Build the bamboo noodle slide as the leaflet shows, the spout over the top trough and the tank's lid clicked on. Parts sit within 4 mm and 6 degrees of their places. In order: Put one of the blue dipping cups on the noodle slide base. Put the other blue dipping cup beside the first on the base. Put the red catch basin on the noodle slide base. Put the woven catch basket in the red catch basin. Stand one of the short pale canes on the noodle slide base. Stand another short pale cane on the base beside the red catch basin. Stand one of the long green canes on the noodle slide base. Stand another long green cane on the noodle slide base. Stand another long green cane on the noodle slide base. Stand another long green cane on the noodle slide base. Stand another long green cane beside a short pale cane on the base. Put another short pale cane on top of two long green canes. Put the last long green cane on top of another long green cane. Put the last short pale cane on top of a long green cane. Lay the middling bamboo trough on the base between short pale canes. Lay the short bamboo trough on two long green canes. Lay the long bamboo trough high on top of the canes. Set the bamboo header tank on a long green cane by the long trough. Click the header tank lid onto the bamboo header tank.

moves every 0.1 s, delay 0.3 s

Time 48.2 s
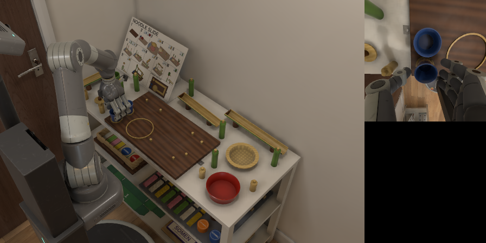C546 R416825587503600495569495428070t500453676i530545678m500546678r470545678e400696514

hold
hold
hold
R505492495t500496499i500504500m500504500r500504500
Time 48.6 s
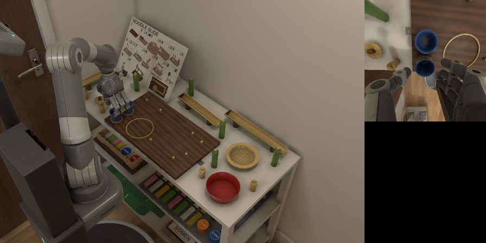C546 R416819587503600496569495428070t500453676i530545678m500546678r470545678e400693510

R512485490500499500500t500487499i500512500m500512500r500513500
R523484481500498500500t500480499i500520500m500520500r500521500
R531488474500497500500t500473500i500523500m500525500r500525500
R536492469500497500500t500472500i500522500m500525500r500527499
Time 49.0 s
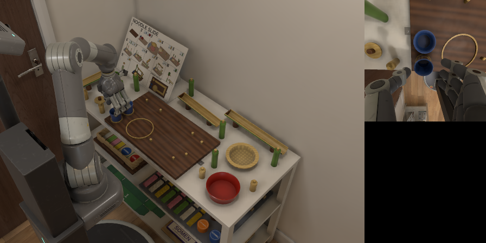C546 R419815584503600495570495428078t500449676i530549678m500550678r470549678e401692507

R539495466500497500500t500475501i500525500m500525500r500521501
R540498466499496500500
R540499466499496500500t500494501m500508500r500508500
R540500466500497500500t500494499i500503500r500504499
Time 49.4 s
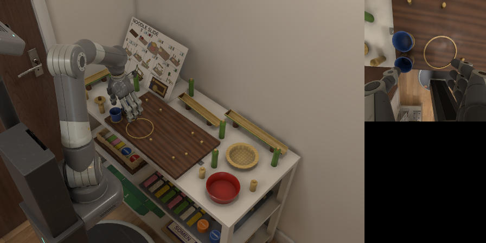C546 R434812571503600496573495432140t500418677i530579679m500581678r470581679e407687496

R540500466500497500500t500497499i500501500
R540500466500496500500
R540501466500496500500
R540500466500497499500
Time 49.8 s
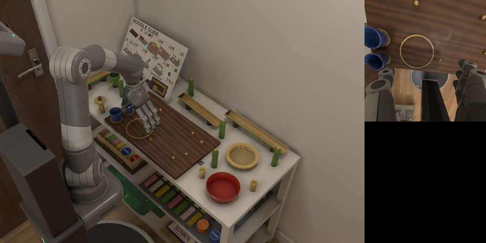C546 R451811556503600497577496436152t500408677i530590678m500589678r470589678e411685488

R540500466499497499500
R540500466499496500500
R540500466500496500500
R540500466500497499500
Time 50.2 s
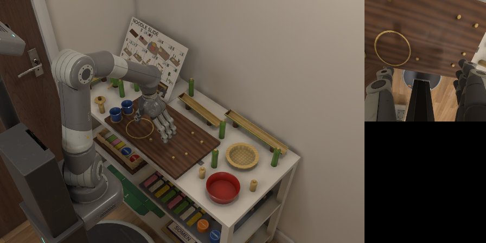C546 R466812542503600498580496440152t500409676i530590678m500589678r470589678e414684483

R540500466500497499500
R540500467500496500500
R541500466500496500500
R540500466500497500500
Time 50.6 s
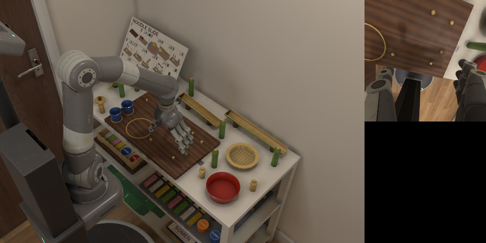C546 R486812525503600498584496445152t500409676i530590678m500589678r470589678e419684481

R540500466499497499500e515506512
R540500467499496499500
R540501467500496500500
R540502465500497500500
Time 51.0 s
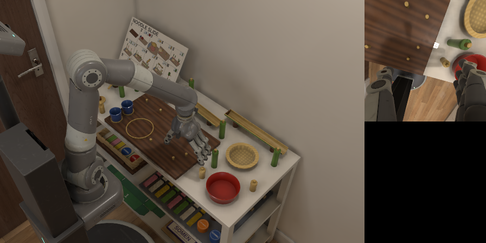C546 R503812510502600498587497450152t500409676i530590678m500589678r470589678e425686485

R540504466500497499500
R539507467500496499500
R537511468500496500500
R531517473
